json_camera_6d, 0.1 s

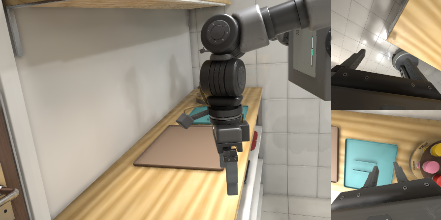R 249 -176 1750, -24 94 25, -3 -27 96, 42. L 133 137 671, 10 96 27, 5 -27 96, 110. Base. Camera 504, -10 -96 -27
{"right": {"position": [0.249, -0.176, 1.750], "rotation": [-0.969, -0.229, -0.092, -0.029, -0.267, 0.963], "gripper": 0.042}, "left": {"position": [0.133, 0.137, 0.671], "rotation": [-0.994, 0.082, 0.078, 0.053, -0.271, 0.961], "gripper": 0.110}, "base": [0.000, 0.000, 0.000]}

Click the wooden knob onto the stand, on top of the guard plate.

{"right": {"position": [0.244, -0.169, 1.726], "rotation": [-0.969, -0.227, -0.092, -0.031, -0.257, 0.966], "gripper": 0.042}, "left": {"position": [0.133, 0.136, 0.671], "rotation": [-0.994, 0.082, 0.078, 0.053, -0.272, 0.961], "gripper": 0.110}, "base": [0.000, 0.000, 0.000]}
